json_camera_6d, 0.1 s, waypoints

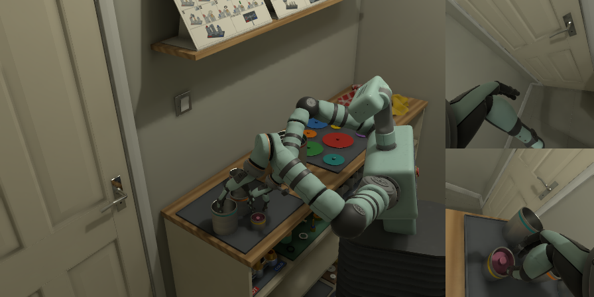R 140 234 1735, 3 88 48, -99 -2 10, 25, tips 13 21 105, 20 58 106, 6 59 105. L 41 162 1316, 6 86 50, 95 -21 24, 81, tips 13 10 103, 18 -89 104, 3 -90 105. Base. Camera 1168, -6 -86 -50
{"right": {"position": [0.140, 0.234, 1.735], "rotation": [-0.098, 0.480, -0.872, -0.995, -0.021, 0.101], "gripper": 0.025, "thumb": [0.013, 0.021, 0.105], "index": [0.020, 0.058, 0.106], "middle": [0.006, 0.059, 0.105]}, "left": {"position": [0.041, 0.162, 1.316], "rotation": [-0.312, -0.464, 0.829, 0.948, -0.210, 0.239], "gripper": 0.081, "thumb": [0.013, 0.010, 0.103], "index": [0.018, -0.089, 0.104], "middle": [0.003, -0.090, 0.105]}, "base": [0.000, 0.000, 0.000]}

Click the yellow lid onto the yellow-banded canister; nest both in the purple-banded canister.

{"right": {"position": [0.147, 0.202, 1.755], "rotation": [-0.085, 0.481, -0.873, -0.996, -0.014, 0.090], "gripper": 0.034, "thumb": [0.013, 0.016, 0.105], "index": [0.020, 0.062, 0.106], "middle": [0.006, 0.063, 0.105]}, "left": {"position": [0.040, 0.162, 1.316], "rotation": [-0.300, -0.462, 0.835, 0.952, -0.202, 0.231], "gripper": 0.081, "thumb": [0.013, 0.010, 0.103], "index": [0.018, -0.089, 0.104], "middle": [0.003, -0.090, 0.105]}, "base": [-0.001, 0.000, 0.001]}
